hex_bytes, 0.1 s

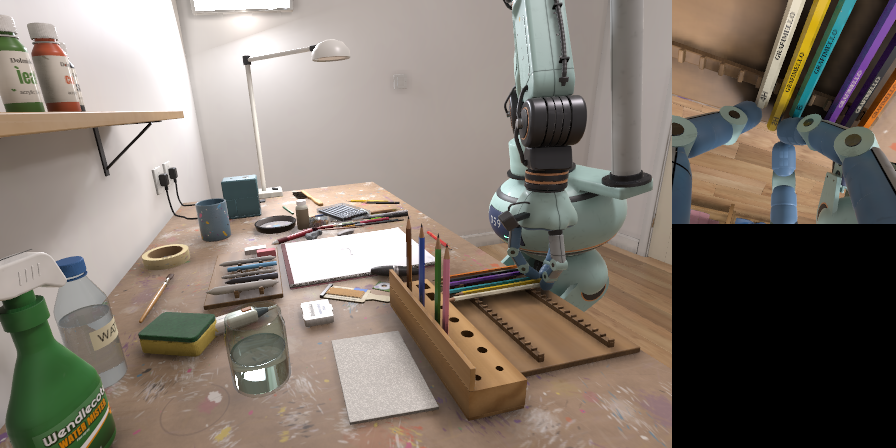R 321 300 579, 0 100 -1, -2 1 100, 16, tips 0 -26 147, 3 2 143, -16 9 147. Base. Camera 328, -2 30 95, 100 7 0

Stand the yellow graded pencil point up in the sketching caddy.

800800800800800800E4680081E807800800800800800800800800800
